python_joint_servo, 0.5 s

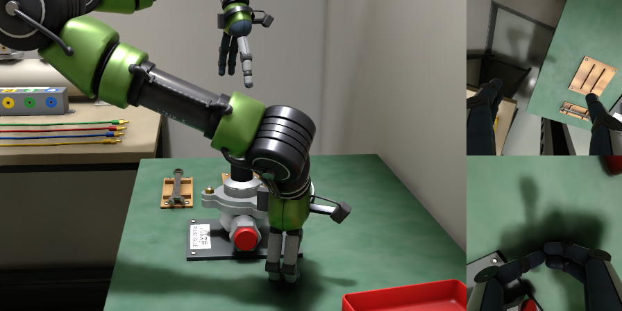R joints 10 9 59 44 -67 82, 495 -225 3, 0 0 -100, -34 -94 0, 0, tips 0 -8 128, 12 8 130, -12 8 131. L joints 26 3 99 41 -106 90, 459 324 193, 0 -1 -100, 26 -97 1, 126, tips 0 75 145, 12 -73 147, -12 -74 147. Torso joints 815. Base. Camera 366 -1021 457, 6 95 -32, 100 -6 0
right.servo_j([0.182, 0.150, 1.029, 0.765, -1.167, 1.429])
right.gripper.move(0.000)
right.move_thumb(0.000, -0.008, 0.128)
right.move_index(0.012, 0.008, 0.130)
right.move_middle(-0.012, 0.008, 0.131)
left.servo_j([0.449, 0.046, 1.728, 0.722, -1.844, 1.565])
left.gripper.move(0.126)
left.move_thumb(0.000, 0.075, 0.145)
left.move_index(0.012, -0.073, 0.147)
left.move_middle(-0.012, -0.074, 0.147)
torso.move(0.815)
base.move(0.000, 0.000, 0.000)

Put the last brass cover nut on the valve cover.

right.servo_j([0.182, 0.112, 1.156, 0.742, -1.232, 1.495])
right.move_thumb(0.000, 0.000, 0.123)
right.move_index(0.012, 0.002, 0.127)
right.move_middle(-0.012, 0.001, 0.127)
left.move_index(0.012, -0.074, 0.147)
left.move_middle(-0.012, -0.073, 0.147)
